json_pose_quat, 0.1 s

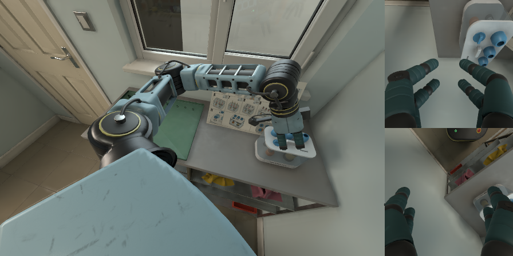R 431 -198 334, 0 0 -100, 0 100 0, 112, tips 19 -66 131, 19 66 131, -19 66 131, -19 -66 131. L 473 58 262, 34 -43 -84, 78 62 0, 30, tips 18 23 131, 19 -23 131, -19 -23 131, -19 23 131. Base. Head 54 52. Camera 97 61 606, 36 50 -79, 81 -59 0
{"right": {"position": [0.431, -0.198, 0.334], "rotation": [0.000, -0.001, -1.000, -0.001], "gripper": 0.112, "thumb": [0.019, -0.066, 0.131], "index": [0.019, 0.066, 0.131], "middle": [-0.019, 0.066, 0.131], "ring": [-0.019, -0.066, 0.131]}, "left": {"position": [0.473, 0.058, 0.262], "rotation": [0.256, 0.415, 0.864, -0.126], "gripper": 0.030, "thumb": [0.018, 0.023, 0.131], "index": [0.019, -0.023, 0.131], "middle": [-0.019, -0.023, 0.131], "ring": [-0.019, 0.023, 0.131]}, "base": [0.000, 0.000, 0.000], "head": [0.941, 0.907]}

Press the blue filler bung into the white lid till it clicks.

{"left": {"position": [0.466, 0.056, 0.265], "rotation": [0.252, 0.416, 0.864, -0.128]}}
